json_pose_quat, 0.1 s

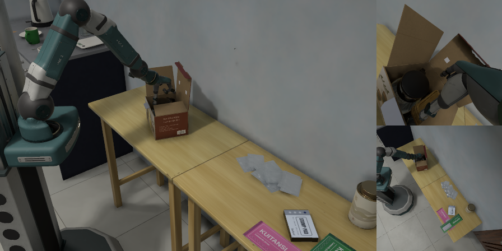R 481 394 166, 11 10 -99, 74 66 15, 70, tips 18 -11 123, 16 104 124, 6 44 74. Base. Camera 550 -1075 923, 2 85 -53, 100 -3 -1
{"arm": {"position": [0.481, 0.394, 0.166], "rotation": [0.030, 0.409, 0.909, 0.068], "gripper": 0.070, "thumb": [0.018, -0.011, 0.123], "index": [0.016, 0.104, 0.124], "middle": [0.006, 0.044, 0.074]}, "base": [0.000, 0.000, 0.000]}

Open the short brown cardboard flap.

{"arm": {"position": [0.487, 0.373, 0.188], "rotation": [0.031, 0.426, 0.902, 0.067], "gripper": 0.071, "thumb": [0.015, -0.012, 0.123], "index": [0.016, 0.106, 0.124], "middle": [0.006, 0.043, 0.074]}}
